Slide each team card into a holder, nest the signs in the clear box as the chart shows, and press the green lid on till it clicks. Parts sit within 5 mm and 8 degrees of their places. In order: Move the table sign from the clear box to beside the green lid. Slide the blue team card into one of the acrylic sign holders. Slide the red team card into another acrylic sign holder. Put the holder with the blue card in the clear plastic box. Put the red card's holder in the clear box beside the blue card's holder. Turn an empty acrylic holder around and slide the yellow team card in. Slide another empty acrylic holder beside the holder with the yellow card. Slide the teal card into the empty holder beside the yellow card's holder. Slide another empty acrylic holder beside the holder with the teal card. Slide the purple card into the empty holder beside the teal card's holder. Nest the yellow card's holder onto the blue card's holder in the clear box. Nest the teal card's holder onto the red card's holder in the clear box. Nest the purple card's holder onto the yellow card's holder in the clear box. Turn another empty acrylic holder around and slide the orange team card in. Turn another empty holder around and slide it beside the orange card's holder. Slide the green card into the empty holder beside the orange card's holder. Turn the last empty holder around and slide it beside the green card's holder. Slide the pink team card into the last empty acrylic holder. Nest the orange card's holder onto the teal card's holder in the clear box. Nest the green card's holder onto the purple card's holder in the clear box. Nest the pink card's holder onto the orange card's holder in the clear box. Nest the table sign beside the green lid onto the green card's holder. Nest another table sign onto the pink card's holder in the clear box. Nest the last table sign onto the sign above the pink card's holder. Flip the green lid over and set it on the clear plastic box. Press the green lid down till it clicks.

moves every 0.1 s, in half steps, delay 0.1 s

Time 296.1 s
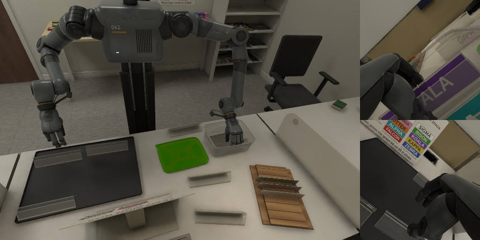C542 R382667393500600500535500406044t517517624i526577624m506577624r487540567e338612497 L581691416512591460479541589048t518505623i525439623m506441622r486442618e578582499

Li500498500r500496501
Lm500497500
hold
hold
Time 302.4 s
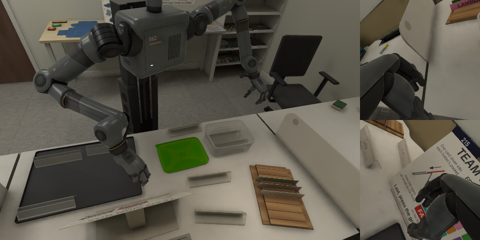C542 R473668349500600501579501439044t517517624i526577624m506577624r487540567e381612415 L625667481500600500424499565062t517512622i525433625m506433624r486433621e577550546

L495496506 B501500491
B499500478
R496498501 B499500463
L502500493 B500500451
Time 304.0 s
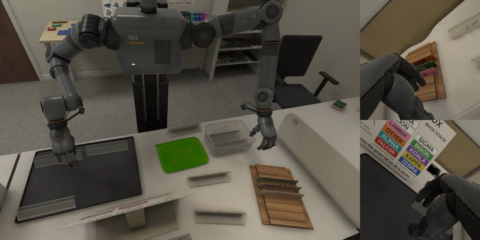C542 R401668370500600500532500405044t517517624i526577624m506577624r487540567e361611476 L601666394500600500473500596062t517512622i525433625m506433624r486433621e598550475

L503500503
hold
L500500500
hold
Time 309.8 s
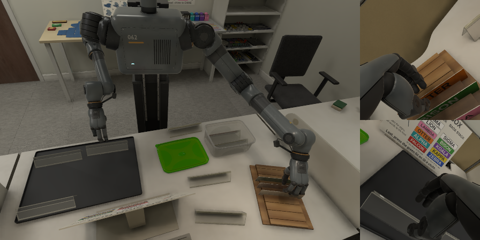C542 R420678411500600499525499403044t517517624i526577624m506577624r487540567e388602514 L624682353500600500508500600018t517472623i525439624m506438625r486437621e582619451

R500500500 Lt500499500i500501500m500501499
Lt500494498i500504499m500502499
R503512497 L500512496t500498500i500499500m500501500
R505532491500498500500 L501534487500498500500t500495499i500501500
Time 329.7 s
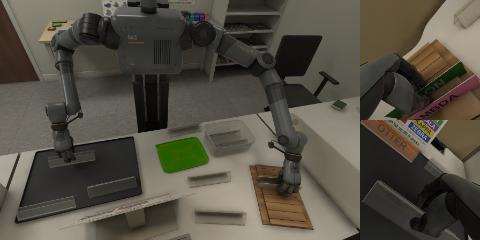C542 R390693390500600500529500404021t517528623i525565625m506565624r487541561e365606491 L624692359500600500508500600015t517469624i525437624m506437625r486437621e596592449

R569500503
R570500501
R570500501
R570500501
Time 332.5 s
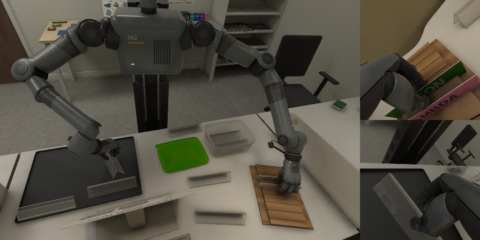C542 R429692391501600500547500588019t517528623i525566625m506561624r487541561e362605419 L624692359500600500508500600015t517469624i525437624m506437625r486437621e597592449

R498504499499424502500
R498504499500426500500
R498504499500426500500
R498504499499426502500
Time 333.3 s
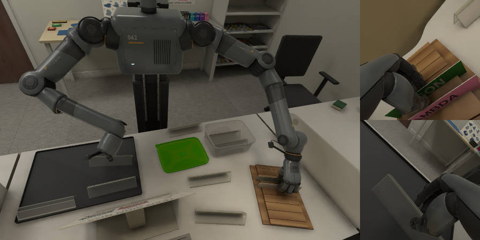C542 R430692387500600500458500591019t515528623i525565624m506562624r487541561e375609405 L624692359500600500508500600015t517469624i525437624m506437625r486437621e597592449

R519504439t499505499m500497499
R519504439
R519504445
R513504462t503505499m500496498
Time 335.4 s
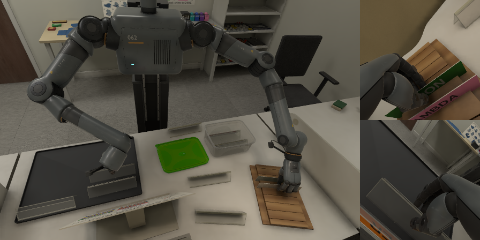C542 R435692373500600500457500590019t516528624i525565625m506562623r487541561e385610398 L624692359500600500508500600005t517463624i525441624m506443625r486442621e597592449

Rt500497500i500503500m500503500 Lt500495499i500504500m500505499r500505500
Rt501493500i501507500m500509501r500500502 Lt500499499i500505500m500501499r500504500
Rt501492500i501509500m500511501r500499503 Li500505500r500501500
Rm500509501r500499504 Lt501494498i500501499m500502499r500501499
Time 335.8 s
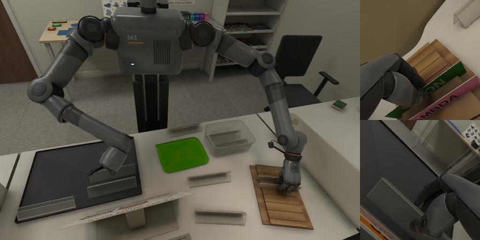C542 R435692373500600500457500590031t516522624i526570625m506569624r487541562e385610398 L624692359500600500509500600000t517461624i524446625m506446625r487447621e597592449

Rm500505500 Lt501488497i500502498m500503499r500502499
Rr500500502 Lt502485496i500503498m500504499
Rm500501500 Li500504498r500502499
L500490500i500505498m500505498
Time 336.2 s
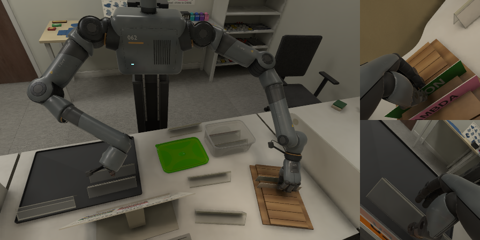C542 R435692373500600500457500590042t517518624i526576625m506576624r487540566e385610398 L624692359500600500509500600000t517459624i524446624m506446625r487446621e597592449

R499502497 L498462499r500503499
R497492497 L496436499
R498468499 L491424501
R497448501e481464488 L471434504502500501500
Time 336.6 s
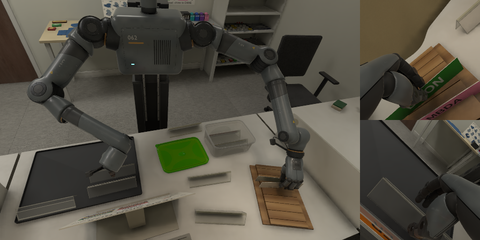C542 R435691373500600500457500590042t517517624i526576625m506576624r487540566e384609398 L624683359501600500508500600000t517459624i524445624m506447625r487448621e600583453

R499442502e481454484 L432460508506498502500
R500452500500518500500e479468494 L402486514507496503500
R500474500501558498500e472488513 L387496514507496503500
R498494499503592499500 L387496514507496503500
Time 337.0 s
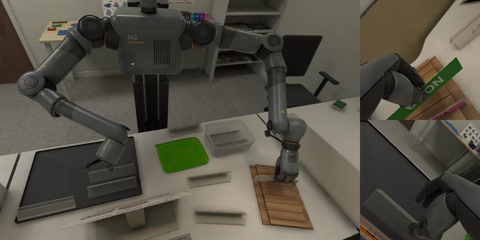C542 R436680373500600499467501594042t517517624i526576625m506576624r487540566e379602397 L609675362500600504506496600000t517459624i524445624m506447625r487448621e601574457

R498500499503606499500 L387496516507496503500
R498500499503608499500e449506555 L389496515507496503500
R499500502501608498500 L389496515507496503500
R499502502501608498500 L392496514507496503500
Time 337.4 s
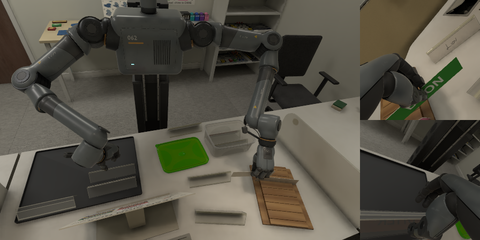C542 R435680373500600500542500591042t517517624i526576625m506576624r487540566e368603408 L585674365499600510503491599000t517459624i524445624m506447625r487448621e601576460

R498502499501608498500 L391496516509496504500
R498500499501608498500 L392496514510496502500
R498500499500608500500 L392498514508496501500
R498502499500606500500 L394498513507496503500t501489496m500505497e491536473
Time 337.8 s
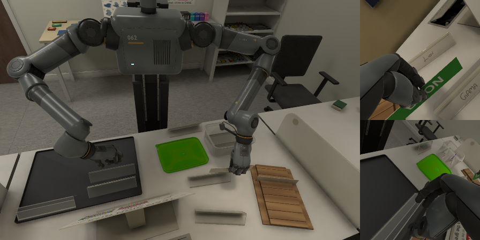C542 R435680373499600500594501533042t517517624i526576625m506576624r487540566e357598423 L561673369498599516500484599000t517459624i524445624m506447625r487448621e600582458

R502502501499600497500e469492574 L399498510507496503500e489538468
R504500501499596497500e485534595 L405500508508496501500e484544464
R504498501499592497500e507576614 L407500507508496501500e480548462
R500500500499592497500e535600627 L404500504506496500500e474550456
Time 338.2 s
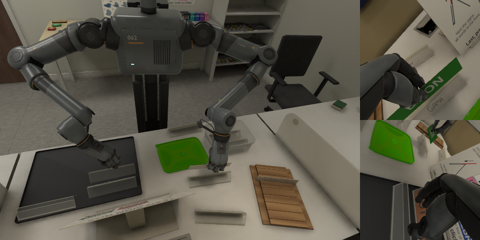C542 R435680373499600501592501462042t517517624i526576625m506576624r487540566e354604441 L540672371496598521497479598000t517459624i524445624m506447624r487448621e597592450

R476498484498572499500e540582601 L400500504508496501500
R449498465497544501500 L394500502507496503500
R428500448499526502500 L393504499507496503500
R414500439499524502500 L388504495508496501500
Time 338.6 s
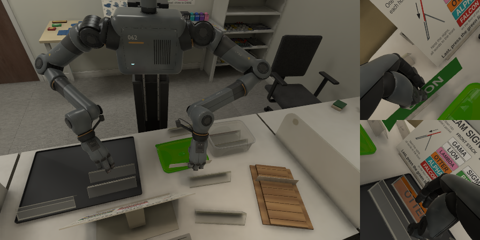C542 R429679368500600500567500425042t517517624i526576625m506576624r487540566e358613454 L518672372494596526494474596000t517459624i524445624m506447624r487448621e589604439

R411498438500524500500 L389504493508496501500
R412498438500524500500 L391502494506496500500e428540436
R414496439498524499500 L393504495506496502500e423534438
R412494438497526501500 L391504492506496502500e417530442
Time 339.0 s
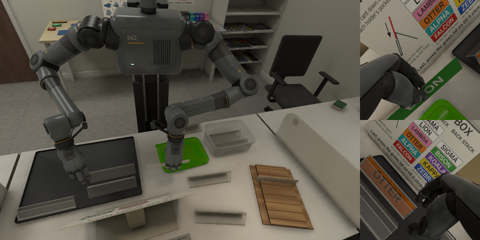C542 R410679355500600501552500415042t517517624i526576625m506576624r487540566e356610451 L494673372493595531491469595000t517459624i524445624m506447624r487448621e573613425

R410496438499526502500 L391506492507496503500
R411496436500524500500 L390504490508496501500
R420496441500522500500 L392504490506496500500
R431496450499518502500 L392504490506496502500
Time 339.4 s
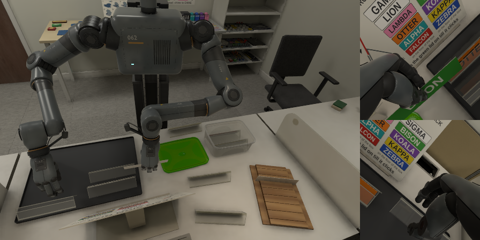C542 R391678341501600500535500406042t517517624i526576625m506576624r487540566e356609445 L470674370491593536489463592000t517459624i524445624m506447624r487448621e553618415

R456498470499512502500 L391504492506496502500e401500468
R483498489 L391504492506496502500e399494472
L400502492506496502500e405492480
L415504493e416492489
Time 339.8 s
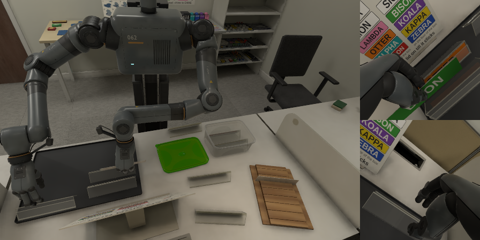C542 R383677335500600500529500404042t517517624i526576625m506576624r487540566e356609443 L447675368490591541487458590000t517459624i524445624m506447624r487448621e531618409

L445500494501498503500e446492494
L479500498
hold
hold
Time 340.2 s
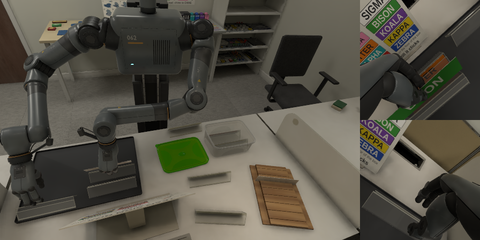C542 R383677335500600500529500404042t517517624i526576625m506576624r487540566e356609443 L437675368488590542486457589000t517459624i524445624m506447624r487448621e523617408

hold
hold
L499514515499500497500
L499526525497502497500
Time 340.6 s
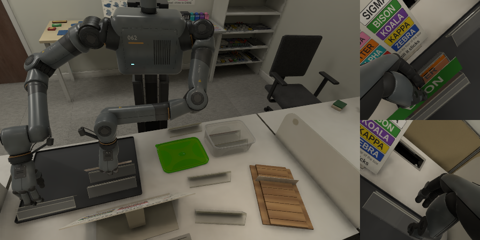C542 R383677335500600500529500404042t517517624i526576625m506576624r487540566e356609443 L437675368488590542486457589000t517459624i524445624m506447624r487448621e524617408

L499526519
L502522505
L503518499
L501514496
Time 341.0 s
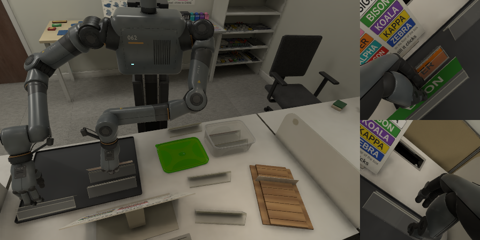C542 R383677336500600500529500404042t517517624i526576625m506576624r487540566e356609443 L437681371490591541486458590000t517459624i524445624m506447624r487448621e524619410

L500510496m500506497r500499500
L501508498
L500506500
L501508503r500501500
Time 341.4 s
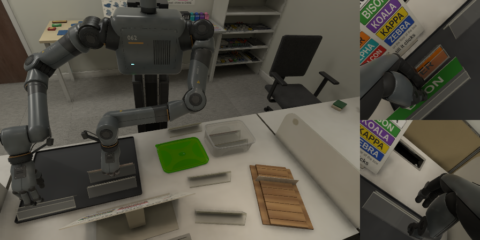C542 R383677335500600500529500404042t517517624i526576625m506576624r487540566e356609443 L437683370490591541486458590000t517459624i524445624m506447624r487448621e523619410

L500510504
L500510504
L497510507
L496510509
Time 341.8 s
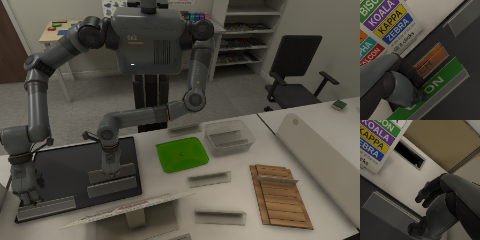C542 R383677335500600500529500404042t517517624i526576625m506576624r487540566e356609443 L437685371490591541486458590000t517459624i524445624m506447624r487448621e523620411

L498508510
L498506510
hold
L499500504
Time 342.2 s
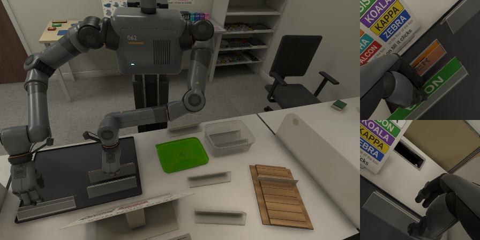C542 R383677335500600500529500404042t517517624i526576625m506576624r487540566e356609443 L436687373490591541486458590000t517459624i524445624m506447624r487448621e523621412

hold
hold
R503522493 Lt500491497i500504499m500504498r500501500
R504542484500498500500 L500498500t500497499i500501499m500502499
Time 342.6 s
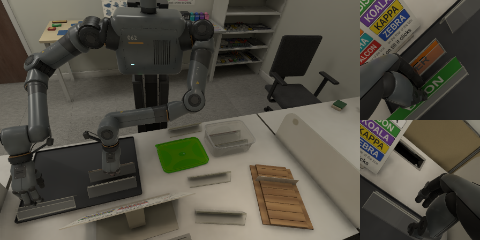C542 R383678335500600500529500404042t517517624i526576625m506576624r487540566e357610443 L436686373490591541486458590000t517459624i524445624m506447624r487448621e523621412

R506550483500496500500 L500496500t500501500i500499500m500499500r500499500
R504548489 L501496498t500501500i500499500m500499500r500498500
R502544494 Lt500502500i500498500m500498500r500497500
R501534498 L503494499t500502500i500498500m500498500r500497500
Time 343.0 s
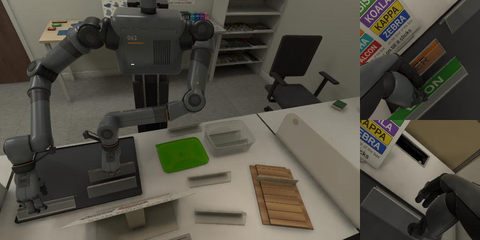C542 R384689332500600500530500405042t517517624i526576625m506576624r487540566e361615439 L436686373490591541486458590000t517461624i524443624m506446625r487447621e523621412

R499520502 L511480494t500507500i501495500m500494500r499493500
L525466486t500508500i501493500m500493500r499492500
L557466490496502499500i500496500m500494500r499493500e561492491
L590472500494504498500e592496501
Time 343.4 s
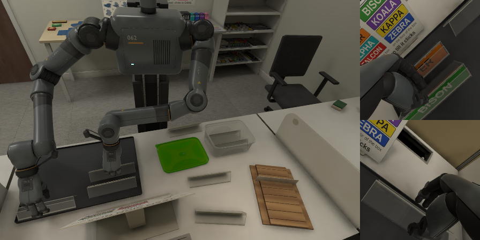C542 R383692332500600500530500405042t517517624i526576625m506576624r487540566e362616438 L440681371490591540486459590013t517467624i525437624m506439624r486439621e529620410

L607476505494504500500e606498513
L609476508494504500500e605494521
L609478506494504498500e603488527
R500500500 L609480506494506498500e599482532
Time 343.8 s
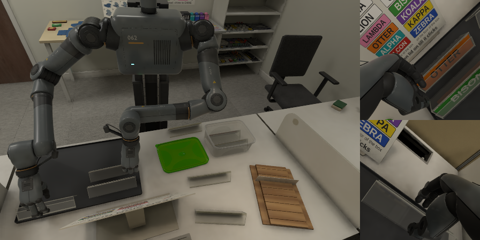C542 R384692332500600500530500405042t517517624i526576625m506576624r487540566e362616438 L463676372491593535489464593016t517469624i525437624m506437625r486437621e552618414

L608488503494506498500e594478539
L611492500493504497500e592474544
L611496500494504498500e586470548
R500500500 L611498500494504500500e582464553
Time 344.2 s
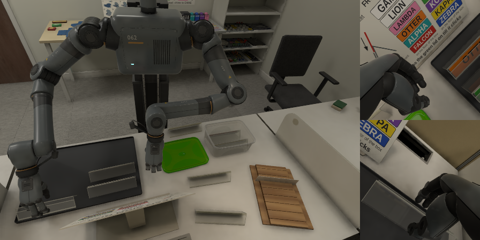C542 R384692332500600500530500405042t517517624i526576625m506576624r487540566e362616438 L487673372493595530491469595016t517469624i525437624m506437625r486437621e572613424

L610498499494504500500
L611500500493504497500
L610500499493504497500
L610500499494504500500
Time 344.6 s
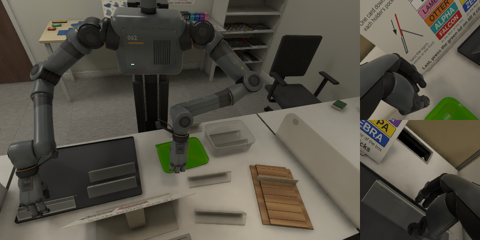C542 R384692332500600500530500405042t517517624i526576625m506576624r487540566e362616438 L511673372495597525494474597016t517469624i525437624m506437625r486437621e588604437

L610498498494504500500e550438558
L611498500493504497500e543436555
L612498498493504497500e535438554
L610498499494504500500e526442549
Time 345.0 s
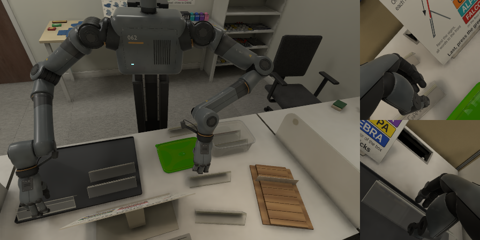C542 R384692332500600500530500405042t517517624i526576625m506576624r487540566e362616438 L535673371497598520497480598016t517469624i525437624m506437625r486437621e597591450

L610498499494504500500e521440545
L612498498492504499500
L612498498492504499500
L610498499492504499500
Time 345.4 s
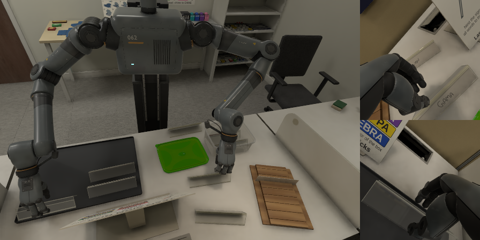C542 R384692332500600500530500405042t517517624i526576625m506576624r487540566e362616438 L559673370497599515500485599016t517469624i525437624m506437625r486437621e601579458

L610498499493504497500
L612498498493504497500
L612500498492504499500
L612502498492502499500
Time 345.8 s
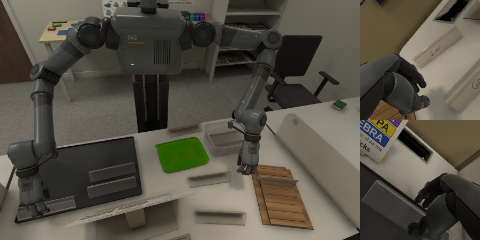C542 R384692332500600500530500405042t517517624i526576625m506576624r487540566e362616438 L582673370499600510504490599016t517469624i525437624m506437625r486437621e601571463

L612508498492502499500
L606516498493504497500
L597520499494504498500
L586522499494502498500
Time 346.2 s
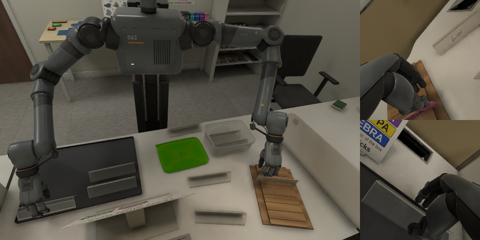C542 R384692332500600500530500405042t517517624i526576625m506576624r487540566e362616438 L606676369499600504506496600016t517469624i525437624m506437625r486437621e601570459

Re500500500 L580522499495502496500e499530487
L577524502497502497500e499552497
L567522504498502499500e497548497
L538512502e497528497
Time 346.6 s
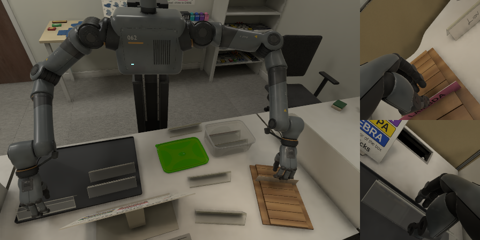C542 R384692332500600500530500405042t517517624i526576625m506576624r487540566e362616438 L622681369500600501508499600016t517469624i525437624m506437625r486437621e601578457

L511502500
hold
hold
hold
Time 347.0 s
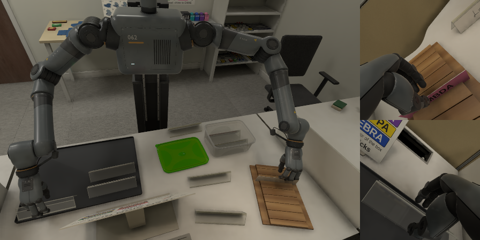C542 R384692332500600500530500405042t517517624i526576625m506576624r487540566e362616438 L625682369500600501508499600016t517469624i525437624m506437625r486437621e601579457

Rt500501500i500499500m500499500
Rt500505500i500495500m500495500
hold
Rt500505500i500495500m500495500
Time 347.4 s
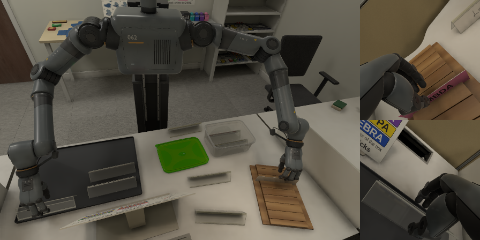C542 R384692332500600500530500405037t517520624i526573625m506573624r487540566e362616438 L625682369500600501508499600016t517469624i525437624m506437625r486437621e601579457

Rt500504500i500495500m500495500
Rt500504500i500495500m500495500
Rt500504500i499495500m500495500
Rt500504500i499495500m500495500
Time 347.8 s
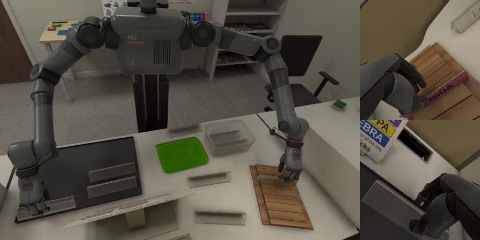C542 R384692332500600500530500405025t517525624i525567625m506567624r487540566e362616438 L625682369500600501508499600016t517469624i525437624m506437625r486437621e601579457

Rt500504500i499495500m500495500
Rt500504500i499494500m500495500
Rt500502500i500498500m500499500
Rt501507498i500497499m500498499r500500499
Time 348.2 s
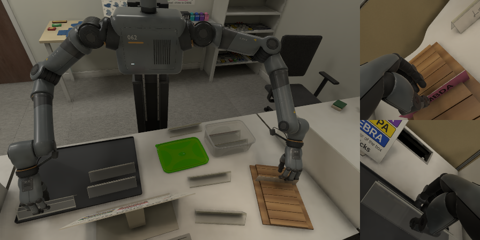C542 R384692332500600500530500405019t517527624i525562625m506562625r487540566e362616438 L625682369500600501508499600016t517469624i525437624m506437625r486437621e601579457

Rt501508498r500500498
R497500518t501509498i500495499m500496499r500500497 L499518497498500499500
R492500544r500500497 L498540493
R490502560i500494498 L498548493
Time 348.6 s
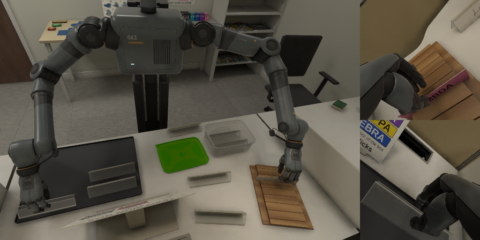C542 R383692336500600500530500405017t517529624i525562625m506562625r487540563e360615442 L625686368500600500508500600016t517469624i525437624m506437625r486437621e600583456

R489504567m500496498r500501498 L500540496498498499500
R487504568 L500526500
R487504568501502498500 L499512502500500500500
R489504568
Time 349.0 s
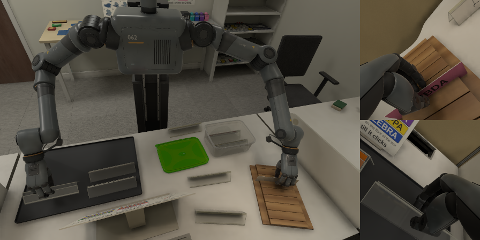C542 R381692350500600499530499405016t517529624i525561625m506562625r487541561e357611455 L625692368500600499508501600016t517469624i525437624m506437625r486437621e599588455

R489506568502502501500
R487506566
R489506562
R494506543500482500500
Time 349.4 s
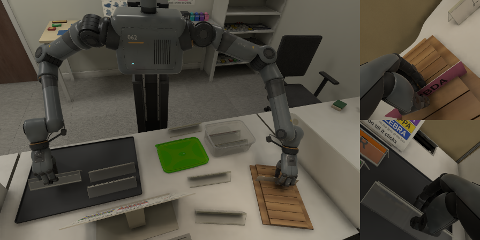C542 R379692364500600499529500404016t517529624i525561625m506562624r487541561e356607467 L625692368500600499508501600016t517469624i525437624m506437625r486437621e599588455

R501508520501458498500
R500508506503446499500e449388399
R491508501504452501500e471414407
R490508503501456503500t497508498m500498500 L499500497
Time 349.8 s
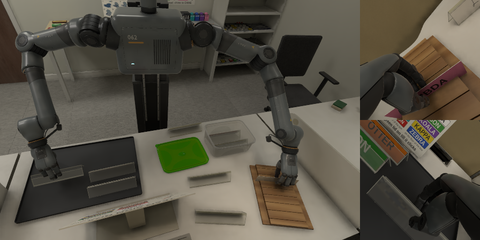C542 R379692366500600500559500419016t521529624i525563625m506560624r487541561e347588452 L625692368500600499508501600016t517469624i525437624m506437625r486437621e599588455

R494506504499456502500
R499508504502444501500
R499508502503432499500t494508498m500499500
R502508501501424498500e517550468
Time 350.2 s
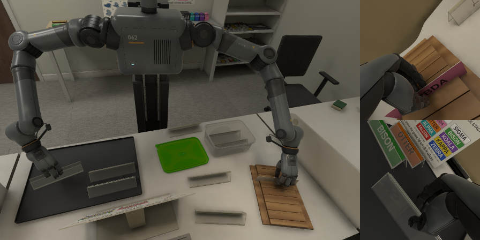C542 R378692367499600500585500448017t520528624i525564625m506560624r487541561e348592447 L625692368500600499508501600016t517469624i525437624m506437625r486437621e599588455

R502508501500422500500
R502508501500422500500
R502508501502424501500
R500508500502424501500
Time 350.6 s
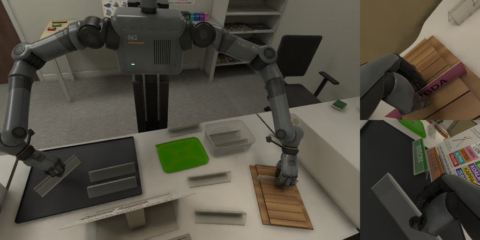C542 R378692367500600499600500500017t518528624i525564625m506560624r487541561e352599438 L625692368500600499508501600016t517469624i525437624m506437625r486437621e599588455

R497508501500424500500
R500508500500424500500
R500508500501424503500
R500508500501424503500
